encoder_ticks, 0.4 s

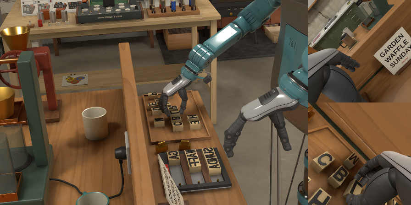R joints -12 57 -15 112 20 -49 48, 369 -383 34, 0 -1 -100, 99 -13 0, 31, tips 15 24 124, 22 70 125, 4 70 125. L joints 52 84 -43 126 74 -65 28, 416 341 312, 0 0 -100, -97 26 0, 96, tips 15 12 123, 21 -106 124, 4 -106 125. Torso joints 445. Base. Camera 834 1122 853, -23 -87 -44, -96 28 -5
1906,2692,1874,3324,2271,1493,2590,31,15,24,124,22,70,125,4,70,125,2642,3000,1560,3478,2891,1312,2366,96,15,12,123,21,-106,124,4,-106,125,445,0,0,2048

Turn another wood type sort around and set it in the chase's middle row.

1862,2729,1921,3402,2280,1450,2625,17,16,40,121,21,61,123,4,65,124,2642,3001,1560,3478,2891,1313,2366,96,15,12,123,21,-106,124,4,-106,125,445,0,0,2048
